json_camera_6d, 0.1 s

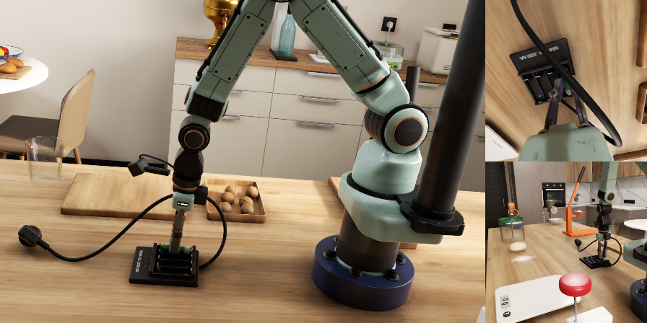R -114 135 923, -20 89 41, -6 -43 90, 11. Camera 516, 12 -92 -37
{"arm": {"position": [-0.114, 0.135, 0.923], "rotation": [-0.978, -0.156, -0.137, -0.058, -0.428, 0.902], "gripper": 0.011}}

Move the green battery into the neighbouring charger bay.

{"arm": {"position": [-0.114, 0.135, 0.923], "rotation": [-0.978, -0.156, -0.137, -0.058, -0.428, 0.902], "gripper": 0.026}}
